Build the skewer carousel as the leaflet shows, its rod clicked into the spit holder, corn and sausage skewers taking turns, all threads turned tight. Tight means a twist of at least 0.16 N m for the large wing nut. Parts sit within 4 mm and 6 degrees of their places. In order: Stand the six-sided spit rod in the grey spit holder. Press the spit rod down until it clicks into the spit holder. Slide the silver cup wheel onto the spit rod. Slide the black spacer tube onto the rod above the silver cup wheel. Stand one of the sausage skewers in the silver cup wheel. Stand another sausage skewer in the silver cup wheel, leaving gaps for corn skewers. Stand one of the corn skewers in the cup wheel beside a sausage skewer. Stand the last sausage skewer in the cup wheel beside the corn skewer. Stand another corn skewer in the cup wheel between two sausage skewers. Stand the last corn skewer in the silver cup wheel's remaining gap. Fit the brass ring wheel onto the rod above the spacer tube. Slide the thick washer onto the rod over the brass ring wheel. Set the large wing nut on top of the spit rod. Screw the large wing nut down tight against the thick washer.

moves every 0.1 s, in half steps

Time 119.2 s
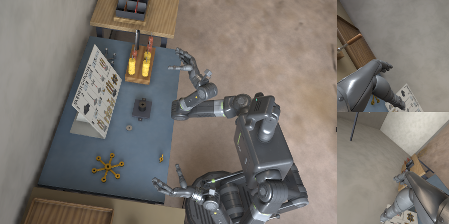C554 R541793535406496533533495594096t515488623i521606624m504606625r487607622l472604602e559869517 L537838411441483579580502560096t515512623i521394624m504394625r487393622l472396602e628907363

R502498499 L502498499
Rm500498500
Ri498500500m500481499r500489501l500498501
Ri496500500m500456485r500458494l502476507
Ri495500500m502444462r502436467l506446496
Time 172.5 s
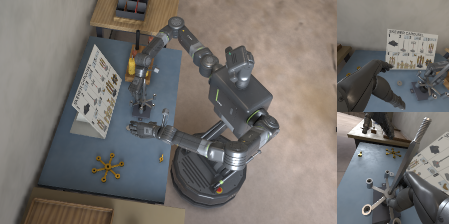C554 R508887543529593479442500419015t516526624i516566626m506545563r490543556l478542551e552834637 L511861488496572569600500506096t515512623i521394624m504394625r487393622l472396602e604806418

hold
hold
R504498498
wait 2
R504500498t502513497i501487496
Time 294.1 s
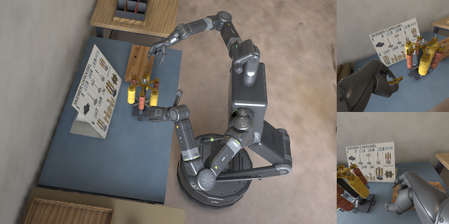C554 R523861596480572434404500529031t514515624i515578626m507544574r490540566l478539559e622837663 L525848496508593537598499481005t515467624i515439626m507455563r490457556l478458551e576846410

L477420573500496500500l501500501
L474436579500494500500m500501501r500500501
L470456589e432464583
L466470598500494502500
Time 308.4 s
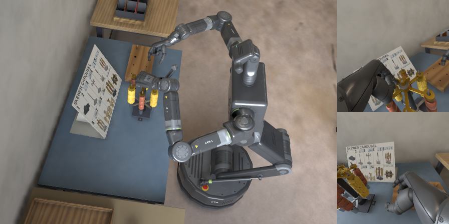C554 R523861596480572434404500529031t514515624i515578626m507544574r490540566l478539559e623837663 L506839537482590541588533465000t521456580i518458622m506456574r490460566l478461560e552843441

L486498539i499498501
L502498544
L518498539
L527498531i500499500
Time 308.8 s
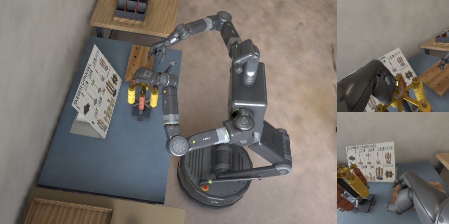C554 R523861596480572434404500529031t514515624i515578626m507544574r490540566l478539559e623837663 L506839545482590540588533466000t521456580i518455623m506456574r490460566l478461560e550843448

L531496519i500502499
L529496511i500503499e500494502
L528496507
L526496507i501508497
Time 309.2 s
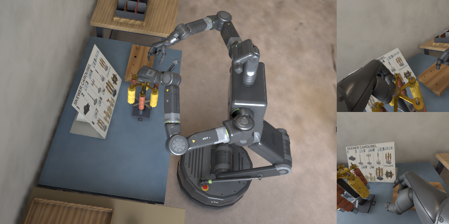C554 R523861595480572434404500529031t514515624i515578626m507544574r490540566l478539559e623837663 L509839546481590540588533466000t521456580i516447626m506456574r490460566l478461560e550842449

L520498507i502511496
Li502513495
Li502514495
Li503516494
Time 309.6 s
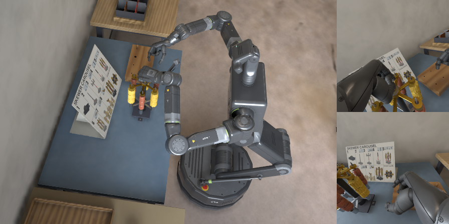C554 R523861595480572434404500529031t514515624i515578626m507544574r490540566l478539559e623837664 L509839546481590540588533467000t521456580i516446626m506456574r490460566l478461560e550842448

Li503518493
L512498507
L506498506i504519492
L500494502
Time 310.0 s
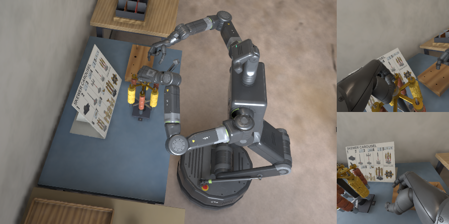C554 R523861596480572434404500529031t514515624i515578626m507544574r490540566l478539559e623837664 L509839546481590540588533466000t521456580i517450625m506456574r490460566l478461560e550842449

L492486498i503518493
L490474496i503516493
L494456494i503514493
L501456488502500500500i501509495
